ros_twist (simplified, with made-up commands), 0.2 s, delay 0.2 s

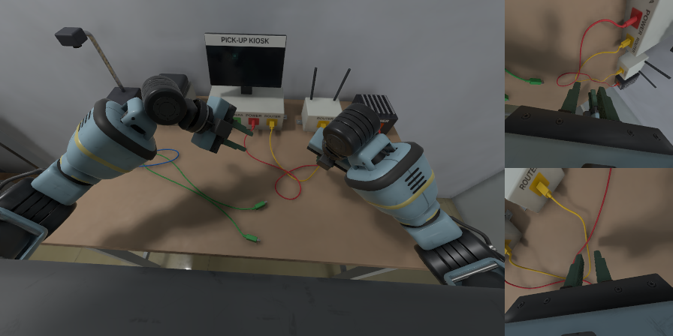R 531 -180 70, 36 -11 -92, -55 -83 -12, 21. L 534 44 140, 23 -66 -72, 72 -38 58, 32. Base. Head 3 55. Camera 187 4 516, 57 3 -82, 5 -100 0

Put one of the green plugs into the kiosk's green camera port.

right_twist: {linear: {x: -0.134, y: 0.189, z: -0.007}, angular: {x: 0.23, y: 0.41, z: -0.49}}
right_gripper: {position: 0.044}
left_twist: {linear: {x: 0.000, y: 0.000, z: 0.000}, angular: {x: 0.00, y: 0.00, z: 0.00}}
left_gripper: {position: 0.032}
cmd_vel: {linear: {x: 0.000, y: 0.000}, angular: {z: 0.00}}
head: {pan: 0.00, tilt: 0.00}
